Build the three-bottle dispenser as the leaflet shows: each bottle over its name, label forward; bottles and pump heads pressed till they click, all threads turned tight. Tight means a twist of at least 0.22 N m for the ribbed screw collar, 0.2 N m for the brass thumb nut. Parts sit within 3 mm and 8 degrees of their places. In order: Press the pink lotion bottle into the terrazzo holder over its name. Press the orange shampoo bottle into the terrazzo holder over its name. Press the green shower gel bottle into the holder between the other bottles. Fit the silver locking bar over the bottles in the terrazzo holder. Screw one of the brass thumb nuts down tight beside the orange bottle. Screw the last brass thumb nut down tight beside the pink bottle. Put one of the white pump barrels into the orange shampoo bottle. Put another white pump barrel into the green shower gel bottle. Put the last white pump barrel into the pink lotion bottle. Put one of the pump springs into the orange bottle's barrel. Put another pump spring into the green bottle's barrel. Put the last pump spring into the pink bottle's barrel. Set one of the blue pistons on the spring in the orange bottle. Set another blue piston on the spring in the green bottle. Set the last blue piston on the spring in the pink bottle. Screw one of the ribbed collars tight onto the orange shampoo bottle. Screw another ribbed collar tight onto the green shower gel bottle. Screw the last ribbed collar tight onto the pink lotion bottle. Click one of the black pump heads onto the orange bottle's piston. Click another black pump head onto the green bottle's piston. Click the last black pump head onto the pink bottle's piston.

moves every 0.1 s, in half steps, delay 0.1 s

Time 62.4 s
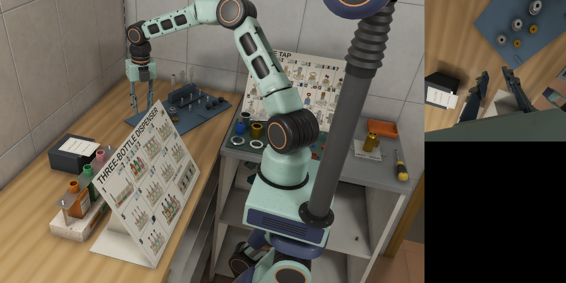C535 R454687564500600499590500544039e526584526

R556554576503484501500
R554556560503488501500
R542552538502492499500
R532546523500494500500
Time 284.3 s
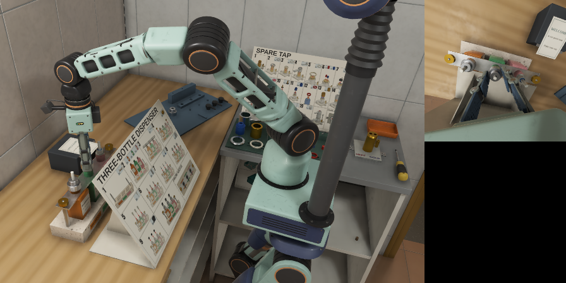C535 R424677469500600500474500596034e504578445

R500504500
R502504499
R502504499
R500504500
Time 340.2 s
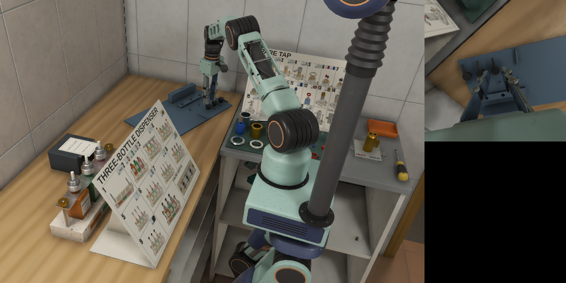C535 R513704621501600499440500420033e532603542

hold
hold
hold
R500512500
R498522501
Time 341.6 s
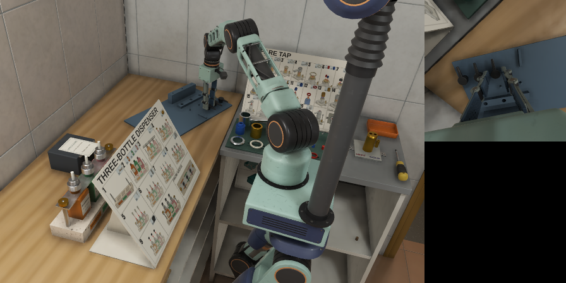C535 R513711622500600500440500420033e532605543

hold
hold
hold
hold
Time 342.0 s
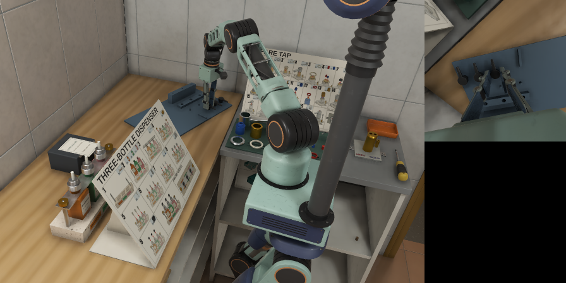C535 R513711622500600500440500420024e532605543

R500494500500500500490
R500486500
R500478500
R500474500
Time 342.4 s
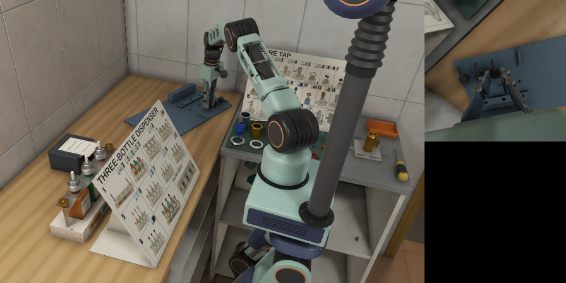C535 R513708622500600500440500420024e532604542

R500478500
R500486500
hold
R500498500
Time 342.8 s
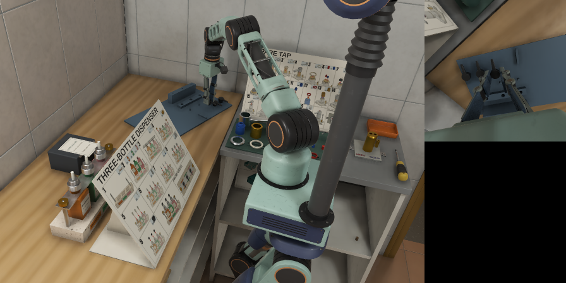C535 R513705622500600500440500420024e532603542

hold
hold
R492492492
R484484483
R468470466500498500500
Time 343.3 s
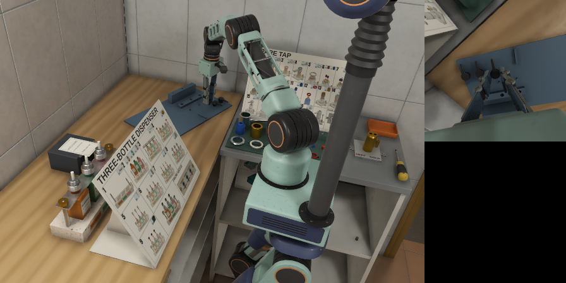C535 R512703621500600500440500420024e532602541

R455460450499496498500
R441450434499494498500
R434446422497494499500
R433444413497494499500
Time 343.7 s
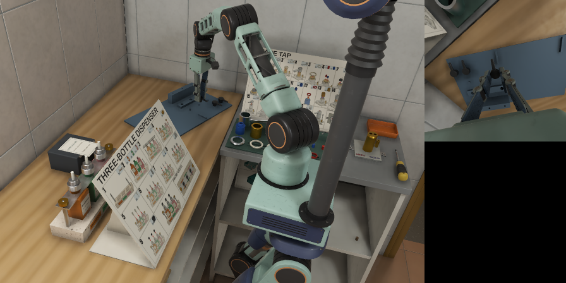C535 R499693606500600501443501418024e526588529

R434448411497494499500
R435454408497492499500e479454435
R435456408497492499500e481460436
R435460404497492499500
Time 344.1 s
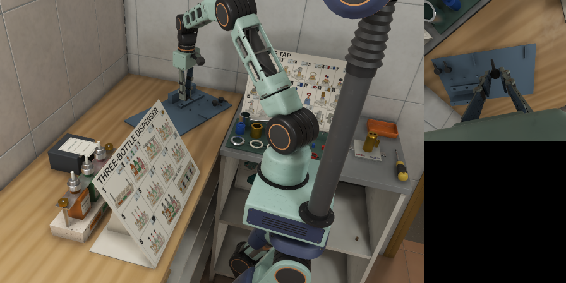C535 R485682586501600500447501415024e522577515

R438464400497492499500
R440468400497492499500
R441472397497492499500
R443474396497492499500
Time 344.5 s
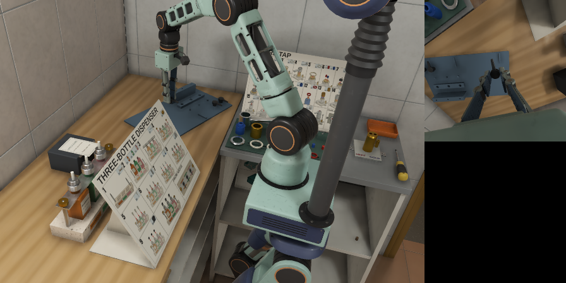C535 R472675564502600500453500412024e521570502

R443474396500492500500
R443474396500492500500
R443474396497490499500
R443474396497490499500
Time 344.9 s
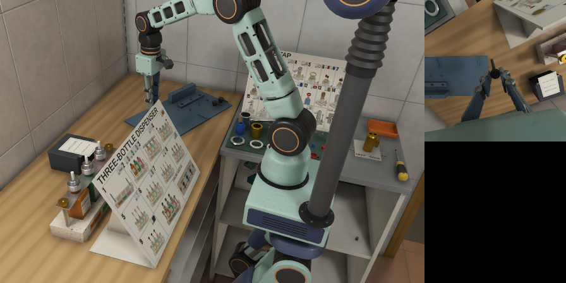C535 R460670544502600500458501409024e521566493

R443474398497492499500
R443474396498492501500
R443474396500492500500
R443474396499492498500
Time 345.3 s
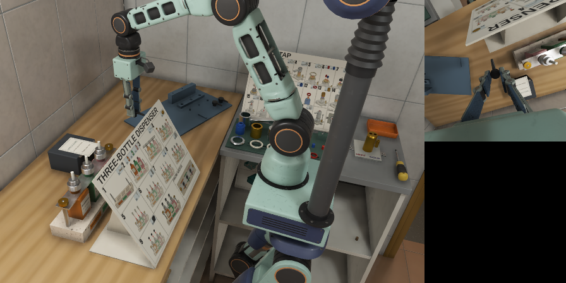C535 R448664522502600500464500407024e520565484

R442474394497492499500
R443476396498492501500
R446480395498492501500
R450484393500492500500
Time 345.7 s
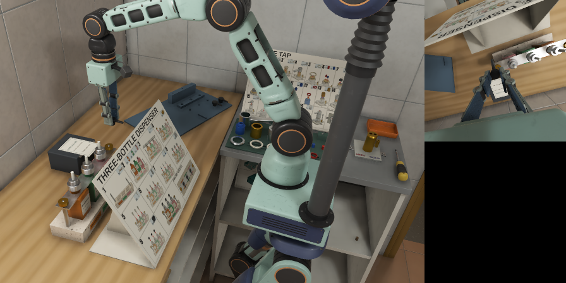C535 R434658496503600499470500405024e514567475

R451486390499492498500
R454492387497492499500
R458498387498492501500
R468504394
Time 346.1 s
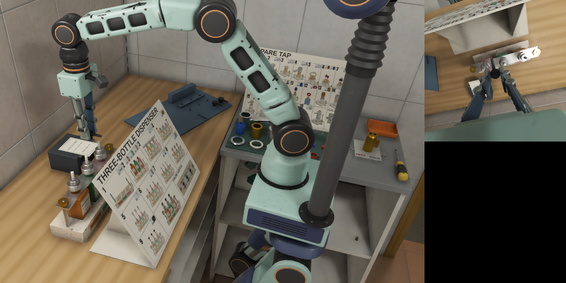C535 R424656471504600499476500403024e507571467

R477510405498496501500
R483518425498496501500
R490522446
R494524466500498500500
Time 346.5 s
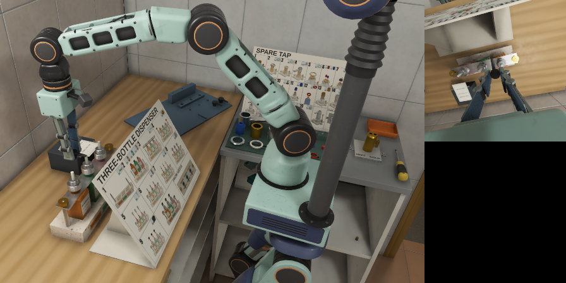C535 R420659455504600499478500402024e504574462

R497524484
R499518494498500501500
R499512498
R500504500
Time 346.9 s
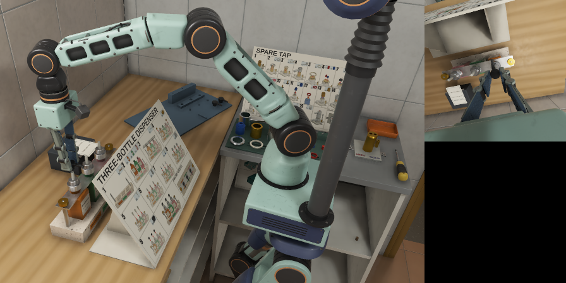C535 R419663452504600499479500402024e502576460

hold
hold
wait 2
R502502499502498499500
R504504498503498501500
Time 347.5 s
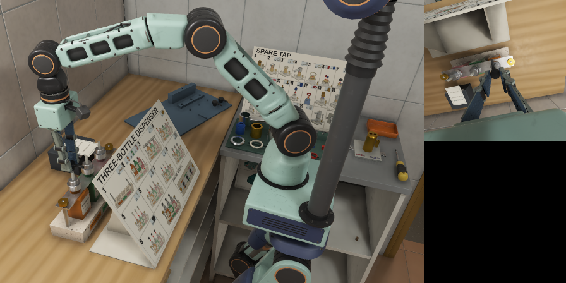C535 R419663452504600499479500402024e502576460

R504506498
R502508499
R498510501
R500514500
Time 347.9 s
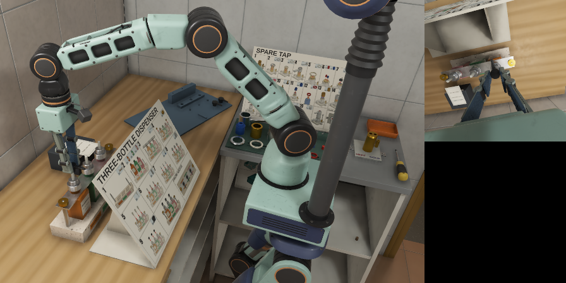C535 R420665451503600500480501402024e503576460

R500516500
R502518499
R500522500
R500526500
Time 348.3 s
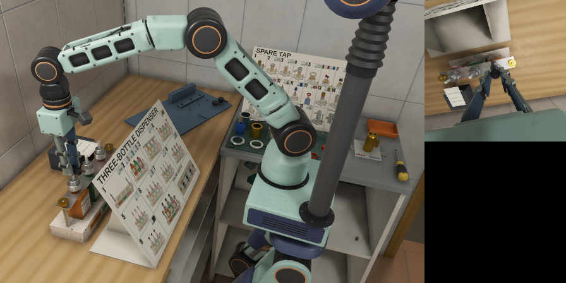C535 R420667451503600500480500402024e503576460

R502530499
R502530499
R502526499
hold
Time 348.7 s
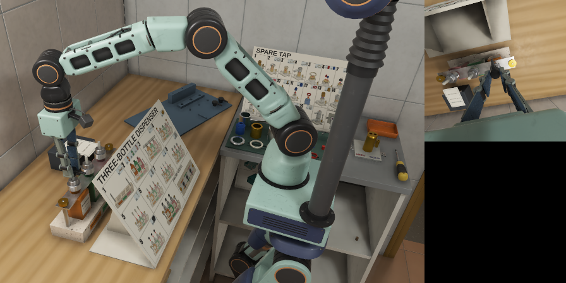C535 R420668451502600500480500402024e502576460

R500518500
R500510500
R502502499
R502494499
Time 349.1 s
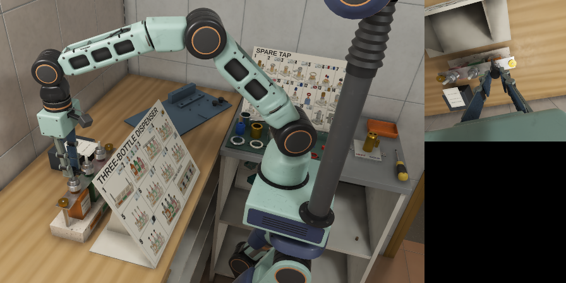C535 R420668451503600500480501402024e502576460

hold
R500496500
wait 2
R500500500
R500502500500500500512
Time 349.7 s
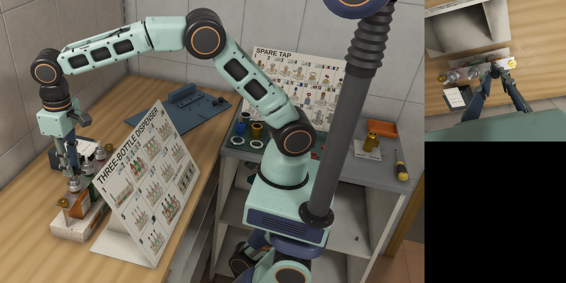C535 R420668451504600500480501402024e502576460

hold
hold
R500502500
hold
hold
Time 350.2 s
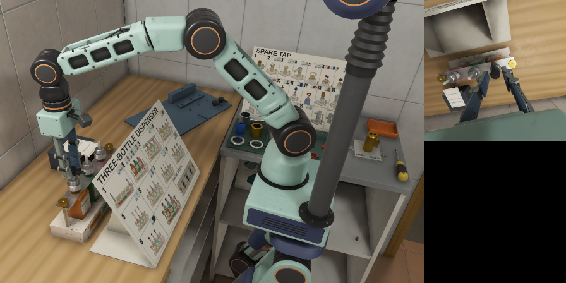C535 R420668451504600500480501402036e502576460

hold
R501488502
R502472504
R505454517
R511446537500502500500
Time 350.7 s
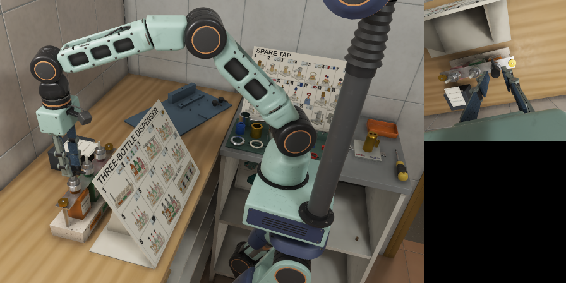C535 R420664452504600500480501402036e504575461

R518456568500504500500
R528474597500506500500
R534488611500506500500
R539494618500508500500
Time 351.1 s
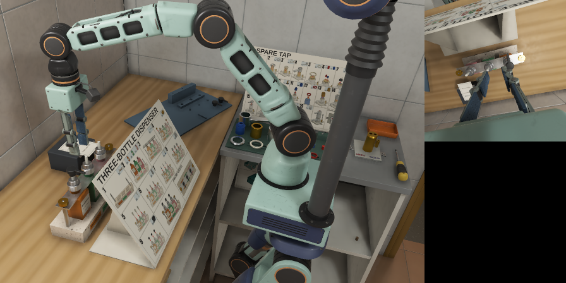C535 R424656465503600500477501403036e508570465

R543500616500508500500
R548504617500508500500
R550508613500508500500
R553510614502508499500
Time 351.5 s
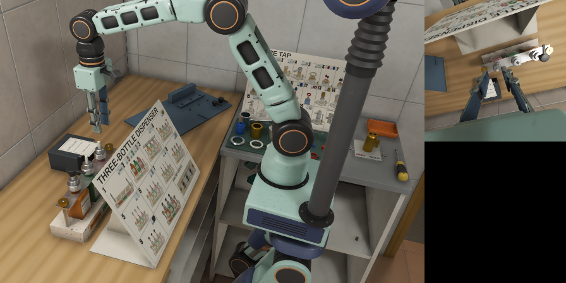C535 R435656494502600499471500404036e517565476

R555514609502510499500
R557518608502510499500
R559522608502508499500
R559522608500508500500e511500526
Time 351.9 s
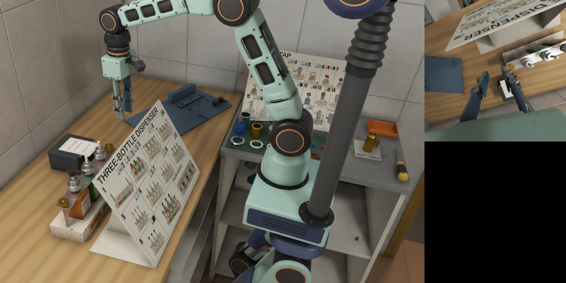C535 R446659515502600499465500406036e521563481

R561522607500510500500
R560522605503510501497
R561524607503510501500
R561524607502510499500
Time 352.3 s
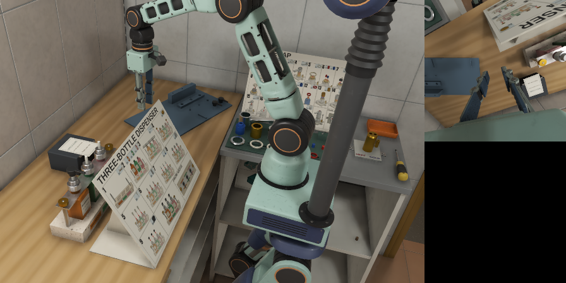C535 R459664539502600499458500409034e523564488

R561524607502510499500
R561522607501510502500
R561522607501510502500
R561522607502510499500
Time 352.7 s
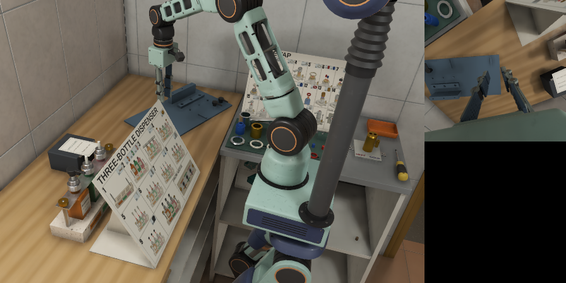C535 R473669562501600499452500413033e523568499

R560524605502508499500
R561524607503508501500
R563526606503510501500
R564530603503510501500
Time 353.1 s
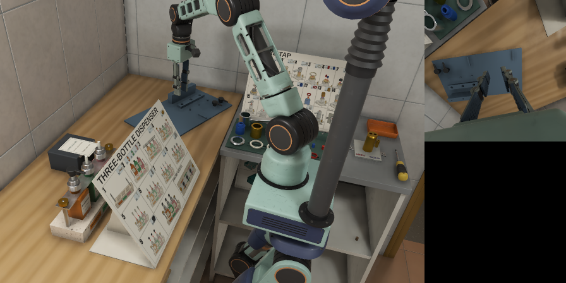C535 R486674585501600499446500416033e524575513

R565536601503508501500
R568540597503508501500
R570546594503508501500
R568552588503508501500
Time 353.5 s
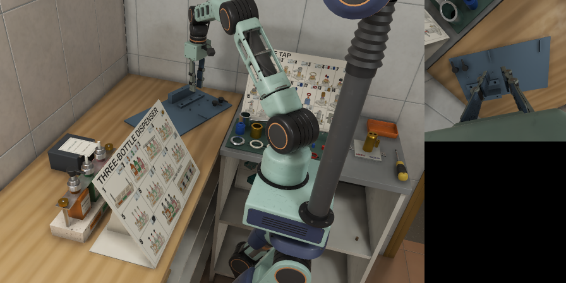C535 R501682608501600499440500420033e527587528

R563554577503506501500
R561554566503504501500
R549550549
R534544533502502499500
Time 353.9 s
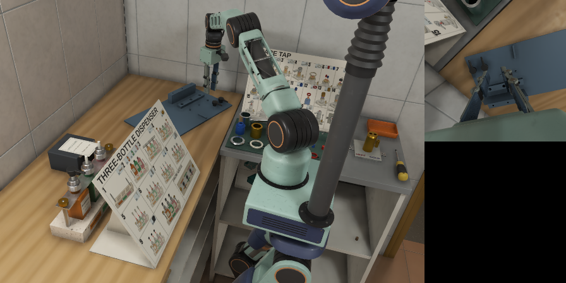C535 R515694625500600499436500423033e534602542

R519538520502502499500
R509532511
R504520505
R501512502
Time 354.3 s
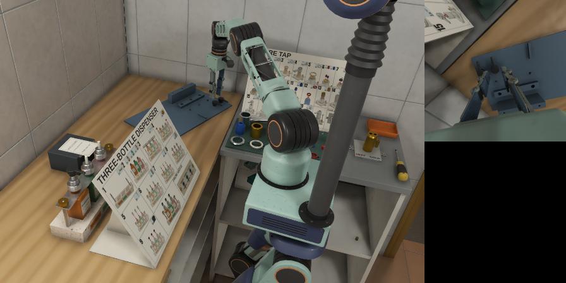C535 R520702630500600500436500423033e536610546

hold
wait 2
R500500500
hold
hold
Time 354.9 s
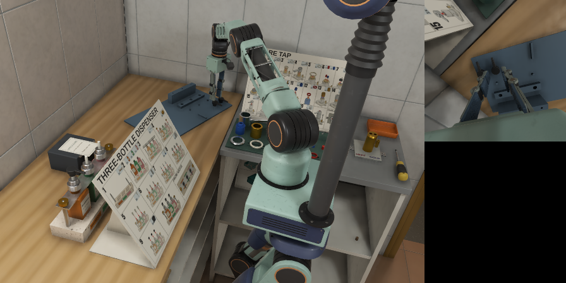C535 R521704630500600500436500423033e536610547

R497512499
R497524499498502501500
R498530501
R501528502
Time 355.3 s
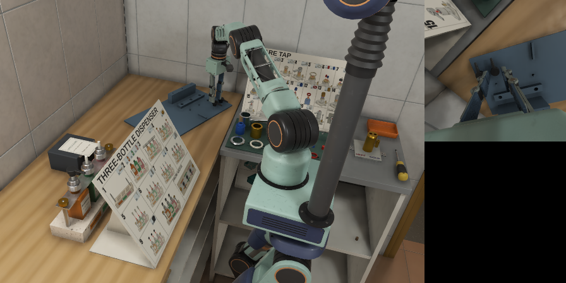C535 R520707630500600500435500424033e536612547

R498520501
R497512499
hold
R500502500
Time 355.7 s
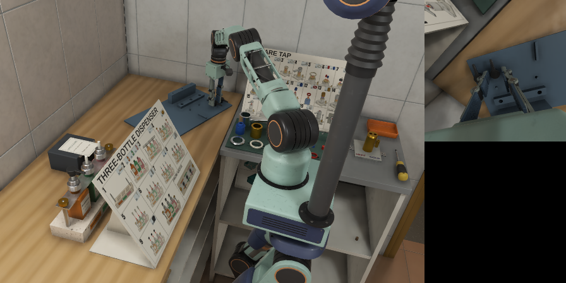C535 R520711630500600499435500424033e536614548

R500500500500500500484
hold
hold
hold
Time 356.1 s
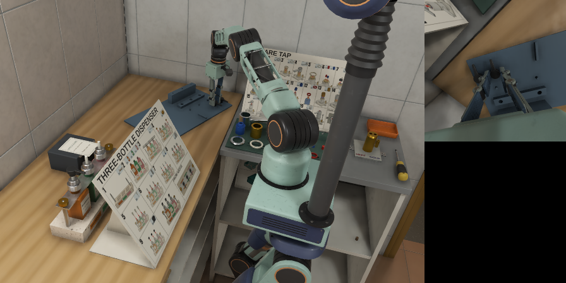C535 R520711630500600499435500424025e536615548

hold
hold
R500498500500500500490
R500490500
R500480500
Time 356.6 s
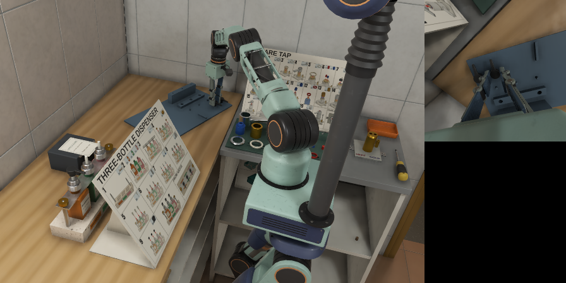C535 R520711630500600499435500424024e536614548

R502476499
R502476499
R500482500
R500490500
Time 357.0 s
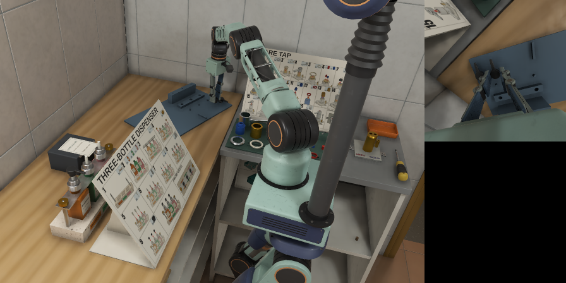C535 R520705630500600500435500424024e536612547

R500496500
hold
hold
R492492492
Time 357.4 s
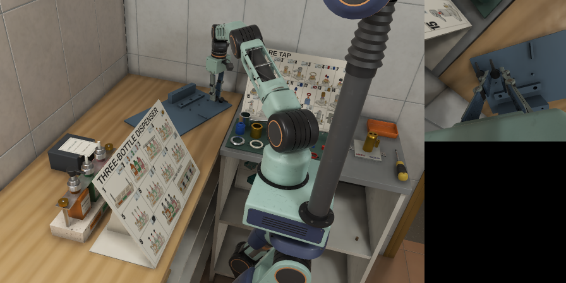C535 R520705630500600499435500424024e536611547

R482484484500498500500
R464468466
R450456449499496498500
R436444432499494498500
